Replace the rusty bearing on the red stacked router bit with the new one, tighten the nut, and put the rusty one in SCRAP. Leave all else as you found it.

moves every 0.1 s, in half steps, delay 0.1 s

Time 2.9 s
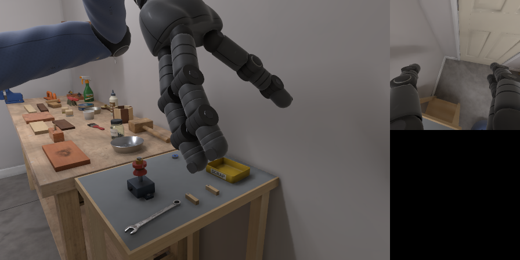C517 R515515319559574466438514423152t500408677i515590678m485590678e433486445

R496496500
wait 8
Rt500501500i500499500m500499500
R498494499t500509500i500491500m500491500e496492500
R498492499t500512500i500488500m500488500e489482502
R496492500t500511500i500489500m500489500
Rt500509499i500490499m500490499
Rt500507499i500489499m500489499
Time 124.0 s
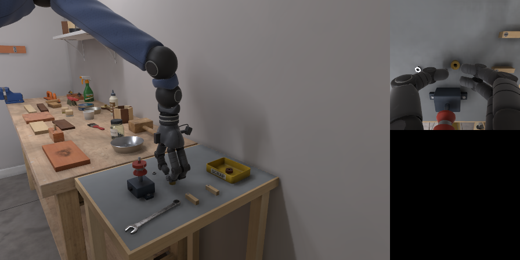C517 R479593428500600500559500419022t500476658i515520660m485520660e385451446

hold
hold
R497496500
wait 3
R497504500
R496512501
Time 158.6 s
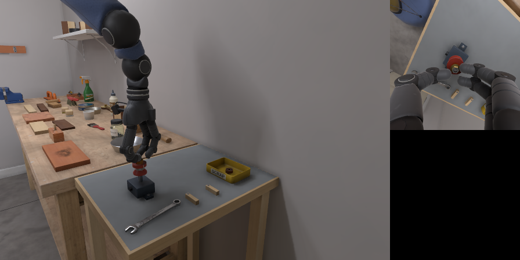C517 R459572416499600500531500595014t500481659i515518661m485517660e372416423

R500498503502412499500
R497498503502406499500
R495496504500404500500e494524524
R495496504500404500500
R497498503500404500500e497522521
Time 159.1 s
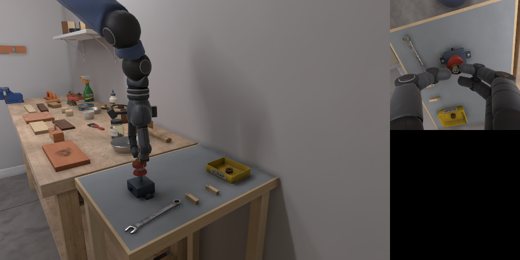C517 R459572418500600500453500588014t500481659i515518661m485517660e369421428

R493498504500404500500
R491496502500402500500
R492498499500404500500e496522519
R492498499501404502500
R492496499501404502500
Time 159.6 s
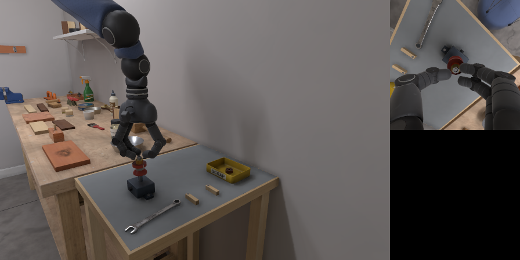C517 R458572419500600499402500517014t500481659i515518661m485517660e365427434

R493496498502404499500e494524521
R490498498502402499500
R492498494500404500500e499522517
R493498495500404500500e502520514
R495496494500404500500e500520513
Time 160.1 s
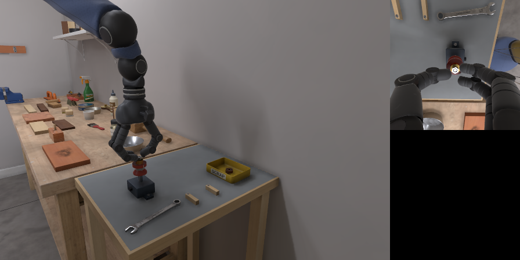C517 R457572418500600500426500433014t500481659i515518661m485517660e362432438

R495496494500406500500e502520514
R495496494500406500500e503520513
R496498493500406500500e506520513
R496498493501408502500
R498496491501408502500
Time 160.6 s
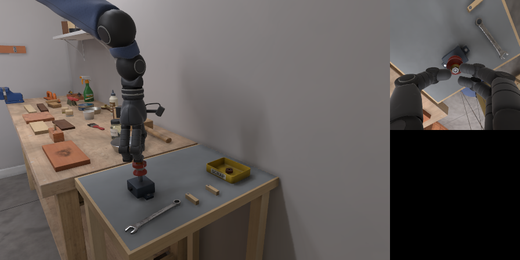C517 R456572417500600500507500400014t500481659i515518661m485517660e360436441

R498498491500408500500e507520512
R499498493500408500500e506518510
R500496494500406500500
R502496496500404500500e510522512
R503496497500404500500
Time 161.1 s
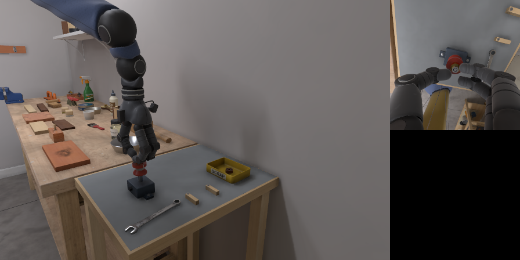C517 R456572416500600500581500441014t500481659i515518661m485517660e360441445

R503498497501408502500t500505500i500494499m500495500e512518511
R503498497501420502500
R502496496500442500500t500505500m500495500
R499496498500472500500t500504500i500501500m500495500
Rt500499500m500495500
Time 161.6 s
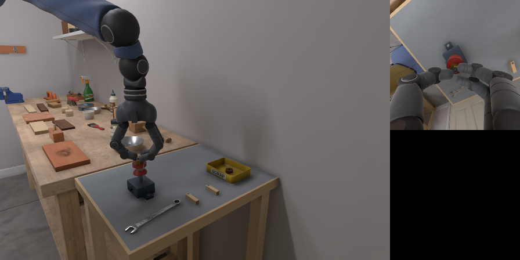C517 R458572415500600500599500514006t500485659i515514660m485513660e361445447

Rm500495500
Rt500501498i500497499m500500499
Rt500505497i500495498m500499498
Rt500503500i500498500m500499500
Rt500501500m500499501
Rt500503499i500497499m500498500
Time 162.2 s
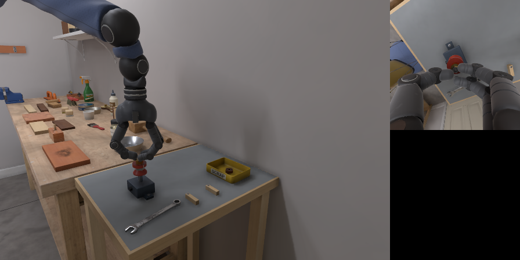C517 R458572415499600500599501517002t500486659i515515661m485508660e361445447

Rt500505497i500495497m500497498
Rm500497498
Rt500506496i500494497m500496498
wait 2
R496498498502528499500e505494496
R494498500500558500500
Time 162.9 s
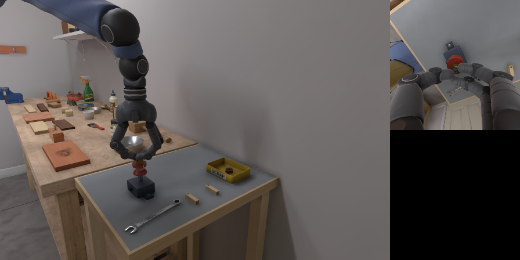C517 R458572415499600500599501517000t500486659i515515660m485503657e361445447

R494498500500580500500e505488493
R493498501499592498500
R493498501499596498500e501486492
R494498502500596500500
R496498501500594500500
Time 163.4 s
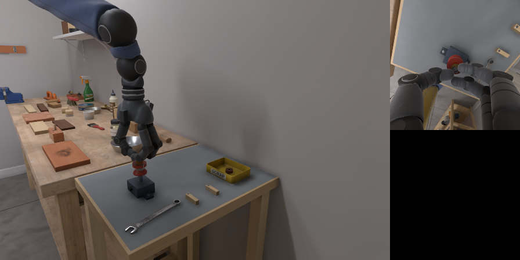C517 R456572416500600500585500447000t500486658i515515660m485503657e360441445

R497498503499594498500e505488490
R497498503499592498500
R498498501500592500500
R498498501500592500500e512486490
R500498503500592500500
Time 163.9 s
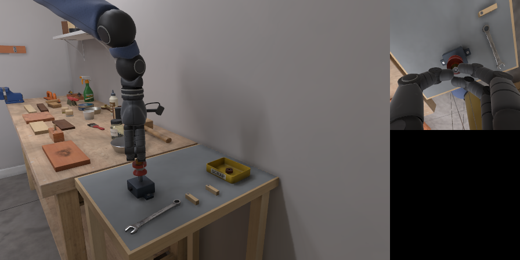C517 R456572417500600500512500401000t500486658i515515660m485503657e360437442

R501498502500594500500
R501498502499596498500e514488488
R501498502499596498500
R503498500500596500500
R503498500500596500500e520484486
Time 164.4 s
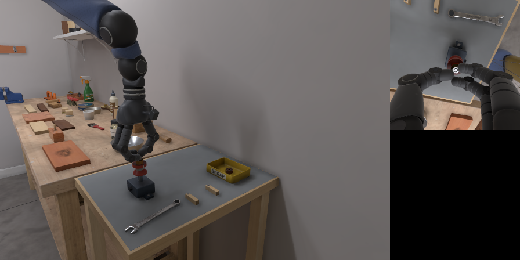C517 R457572419500600500431500428000t500486658i515515660m485503657e362432438

R503498497500598500500
R503496497500598500500
R503496497499596498500e518484485
R502498496499596498500
R502498496502596499500t500506497i500492496
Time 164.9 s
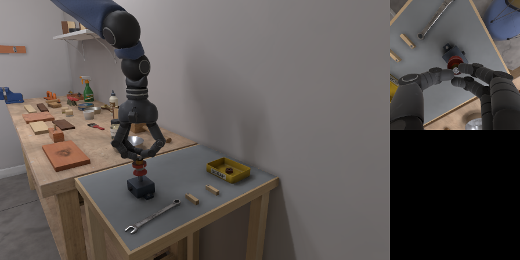C517 R458572419500600499401500511000t500487658i515515661m485503657e365427434

R502496496500596500500e521484482
R502498496500596500500
R500498494499596498500e520484483
R500498494499596498500
R499498496500596500500
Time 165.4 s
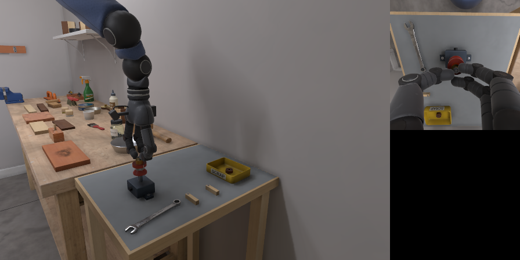C517 R459572418500600500448500585000t500487658i515515661m485503657e369422429

R499498496500596500500t500505497i500493496e520484480
R498498494499588498500t500502499i500497499
R497496497499576498500t500499500i500501500
R497496497500548500500t500498500i500502500m500502500
R497498500502520499500t500497500i500504500m500504500
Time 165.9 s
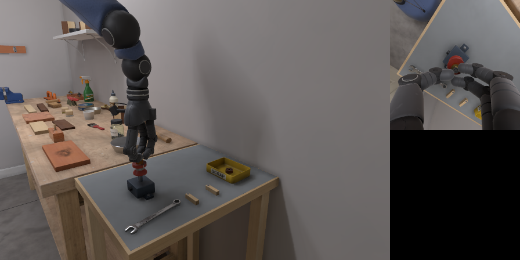C517 R459572416500600499529501596000t500486659i515515660m485503657e372417424

Rt500496499i500505500m500506500
R496496498t500496500i500503500m500512502
Ri500500499
Rm500508502
R499498498500498500500m500504501
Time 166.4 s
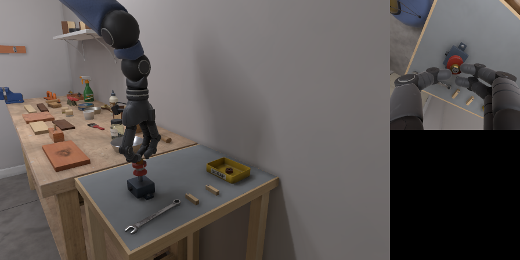C517 R459572416500600500537500593012t500482658i515519660m485513659e372416423

R498498501500478500500i500499500e510504502
R498496501500452500500
R498496501500430500500
R498496504500414500500
R498498504500406500500e498524523
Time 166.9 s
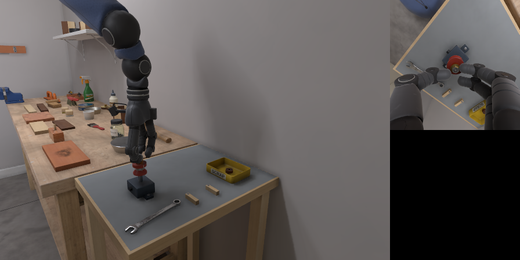C517 R460572417500600500506500600014t500481659i515518660m485517659e371418425

R497498505500404500500
R495498504500404500500
R494496502500404500500e497522521
R494496502501404502500
R493496501501404502500
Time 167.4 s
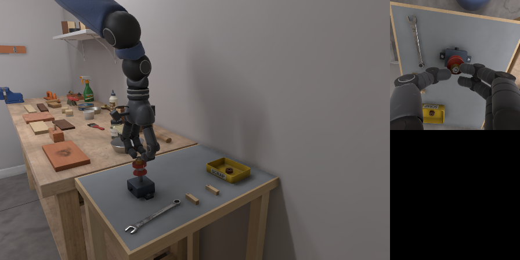C517 R459572418500600499425500566014t500481659i515518660m485517659e367424431

R492498499500404500500e492526522
R492498499502404499500
R492496499500404500500
R492496496500404500500e497522518
R492498496501406502500e500518516
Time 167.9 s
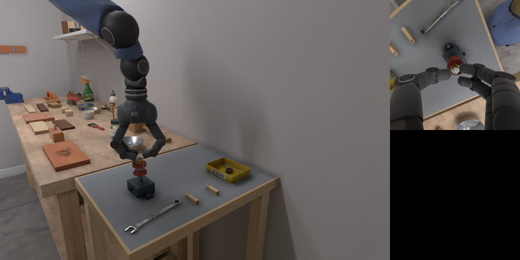C517 R458572419500600500402500482014t500481659i515518660m485517659e364429436

R493498495500404500500e500520516
R493498495500404500500e497522515
R493496495500404500500e499520514
R495496494501404502500
R495496494501404502500
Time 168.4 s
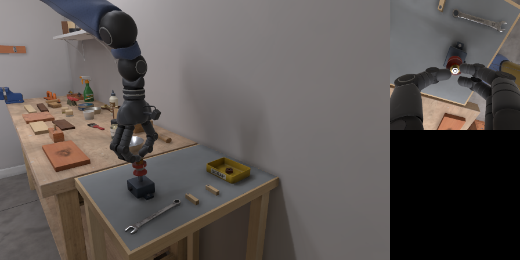C517 R456572418500600499454500411014t500481659i515518660m485517659e361434440

R496498493502404499500e502522514
R496496493502404499500e503518510
R498498491500406500500e507518512
R499498493500404500500e509520514
R500496494500404500500
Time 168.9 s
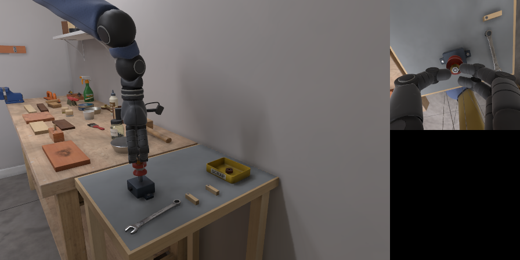C517 R456572417500600500542500409014t500481659i515518660m485517659e360438443

R500496494500404500500
R500498494501404502500e512520511
R503498495500406500500t500502500i500499500m500499501
R502496496500414500500t500505500i500495500m500496501e512516508
R502496499500426500500t500505500
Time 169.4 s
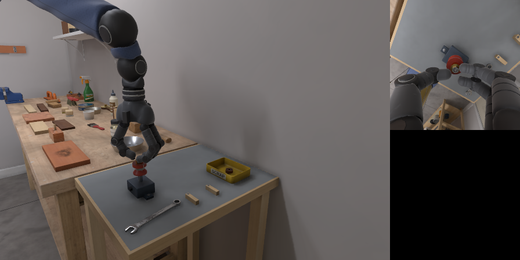C517 R457572415500600500597500477013t500481659i515518660m485517660e361444446

R502498499500450500500t500504500i500495500m500495500
R499498498t500504500i500500501m500494500
Rt500499500i500501500
Rt500500499i500499499m500499499
R497498500500500500500t500502498i500497498m500500498
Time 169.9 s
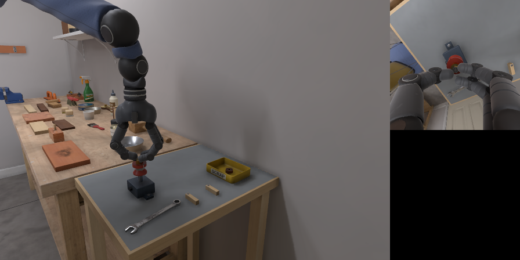C517 R458572415500600500599500514004t500486659i515515661m485510661e361445447

Rt500505497i500494498m500497498
Rt500506497
R496496498500520500500t500504498m500498499
R496498498500548500500e509490492
R494498500500572500500
R493498501500586500500t500505497i500494497m500499500
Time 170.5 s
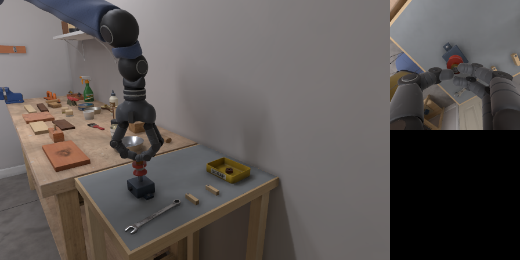C517 R457572415500600500600500490002t500486659i515514661m485507658e361444446

R493498501499592498500t500506497i500493497e501488492
R493498501499594498500
R494498502500596500500
R497498503500596500500m500499500e508486491
R497498503499594498500
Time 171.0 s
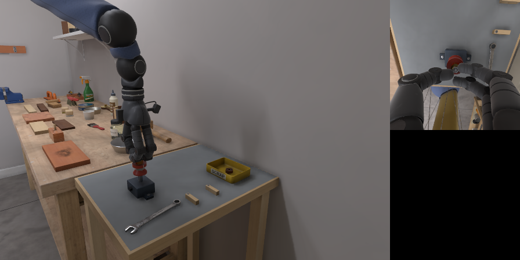C517 R456572416500600500556500417002t500486659i515514661m485506658e360440444

R497498503499594498500e507486489
R498498504500596500500
R500498503500596500500
R501498502500596500500e512486490
R501498502499594498500
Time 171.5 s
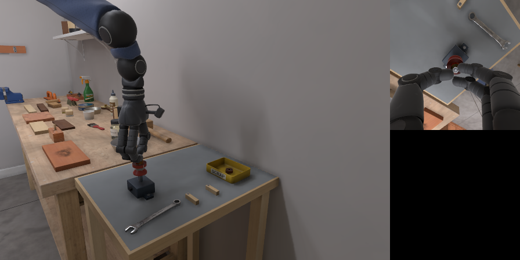C517 R456572418500600500470500405001t500486659i515514661m485505658e361436441

R503498500499594498500e514484488
R503498500500594500500
R503498500502596499500
R504498499499596498500e515486487
R503498497500586500500t500502499i500497499
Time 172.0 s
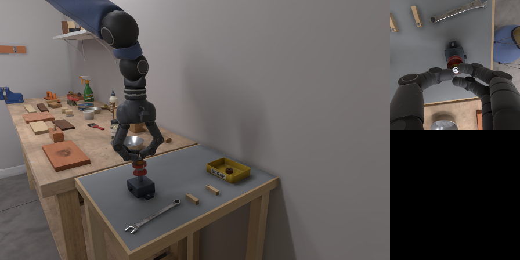C517 R458572419500600499404500473001t500486659i515514661m485505658e363430436

R503498497500574500500t500499500i500501500
R500498497500548500500t500498500i500502500m500502500
Rt500496500i500503500m500504500
R497496500502504499500t500495500i500504500m500505500
Rt500493500i500506500m500512501
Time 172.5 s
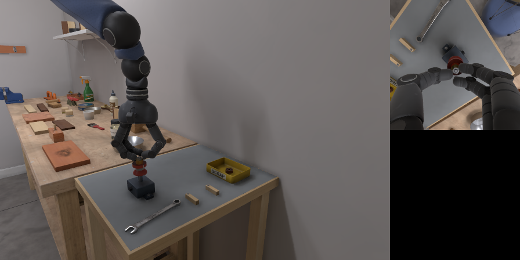C517 R458573419500600500400500509006t500484659i515517661m485507658e365428434

Rt500495500i500503499
Rm500509502
hold
R497490497
R497480497
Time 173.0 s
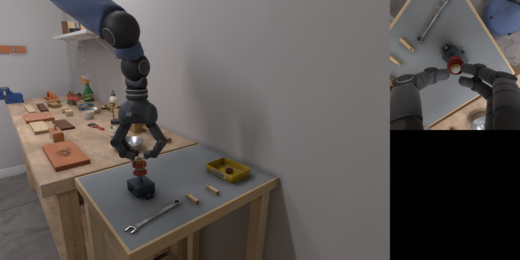C517 R458572419500600500400500510019t500478659i515520660m485519660e365428434

R496472498
R497470500
R497480500
R497490500
hold
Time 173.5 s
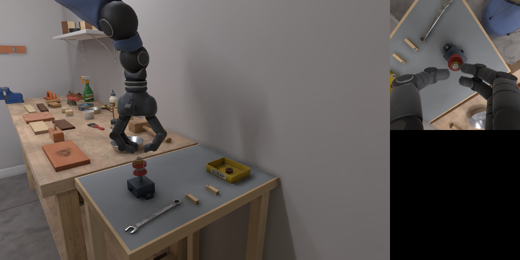C517 R458567419500600500400500510019t500478659i515520660m485519660e363425432

hold
R499490496
R501482492500496500500t500499500i500502500m500502500e508492494
R504486486500476500500e512498498
R507498481500452500500e518512509
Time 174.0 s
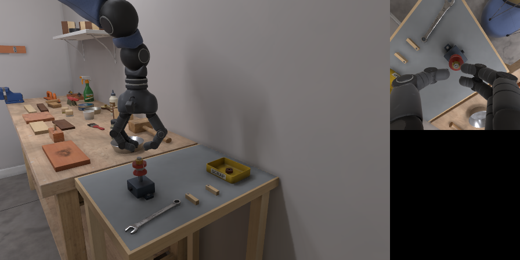C517 R459565418500600500400500506020t500478659i515521660m485520660e363424431

R512510474500434500500e527522516
R516518466500422500500e534528518
R517520462500416500500e538530520
R516520460500416500500e540532519
R517520462502416499500e541532518
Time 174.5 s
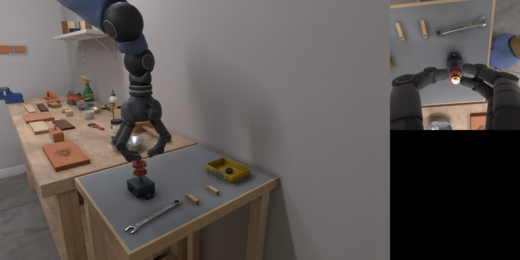C517 R463569410500600500419500442022t500477659i515522660m485521660e369428435

R517520462502416499500e543534516
R516520463500418500500e544532515
R516520463500418500500e544534515
R517520462500416500500e546534514
R516520460500416500500e546534511
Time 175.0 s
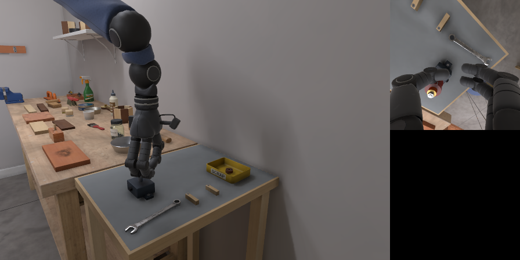C517 R469576400500600500484500401022t500477659i515522660m485521660e379436438

R515520462502416499500e546534511
R516522460502414499500e547536510
R517526462500416500500e550540510
R514532467500422500500e549546511
R509536477500442500500e540542511
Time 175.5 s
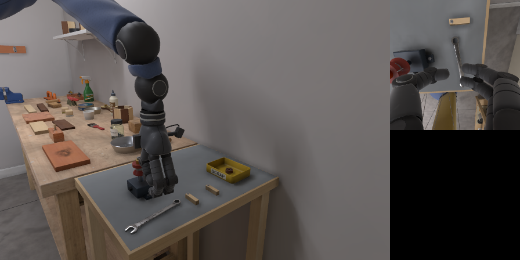C517 R474583390499600500559500419022t500477659i515522660m485521660e391445441

R504542486499472498500
R501536492
R497526497
R497514500
hold
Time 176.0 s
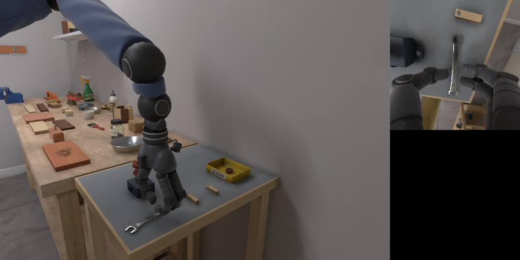C517 R475593388500600500574500433022t500477659i515522660m485521660e397454444

hold
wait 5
R497502500499500498500
R497508500497500497500
R497510500495498494500
R498512501494498492500
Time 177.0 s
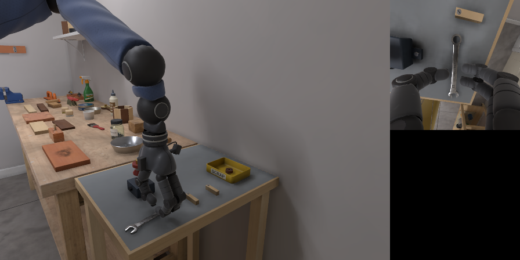C517 R475595388501600499574498432022t500477659i515522660m485521660e397456445

R497514503
R497514500
R499510498
R499504498
hold
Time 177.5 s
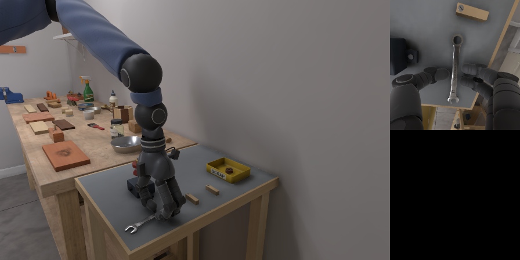C517 R476599388504600496574494433022t500477659i515522660m485521660e394461448

Rt500505500i500495500m500496500
Rt500506500m500495500
Ri500495500m500495500
Rt500504500i500495500m500495500
Ri500495500m500495500
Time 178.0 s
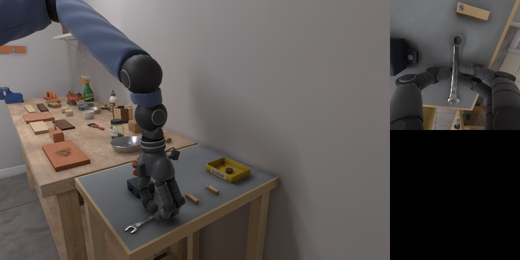C517 R476599388504600496574494433013t500482659i515518660m485517660e394461448

Rt500503500i500495500m500495500
Rt500503500i500495500m500495500
Rt500499500i500495500m500499500
Rt500501499i500499499m500499499
Rt500503497i500498498m500498498
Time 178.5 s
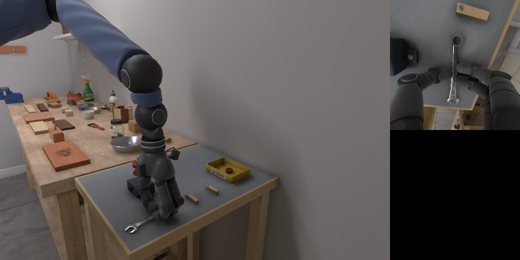C517 R476599388504600496574494433006t500484660i515512661m485513661e394461448

Rt500505496i500497497m500497497
Rt500505497m500497498
Ri500496498m500496498
hold
R497492500
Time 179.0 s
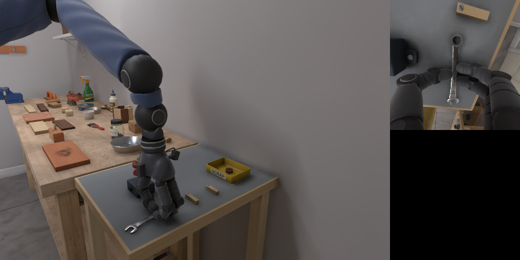C517 R476599388504600496574494433006t500484659i515512660m485513660e394461448

R497488500
R497484497
Re503494497
R499494498
hold
